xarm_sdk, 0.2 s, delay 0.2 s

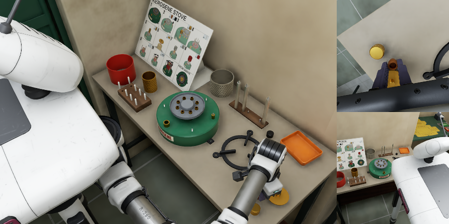R 609 -262 841, 0 1 -100, 20 98 0, 21. Base. Camera 152 -546 1773, 34 59 -73, 82 -56 -8
arm.set_servo_cartesian([609.0, -261.7, 841.1, 179.7, -0.2, 168.2])
arm.set_gripper_position(163)
base.move(0.0, 0.0, 0.0)

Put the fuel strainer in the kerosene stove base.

arm.set_servo_cartesian([596.5, -202.8, 879.6, 179.8, -0.2, 168.2])
arm.set_gripper_position(117)
base.move(-0.2, 0.2, 0.0)
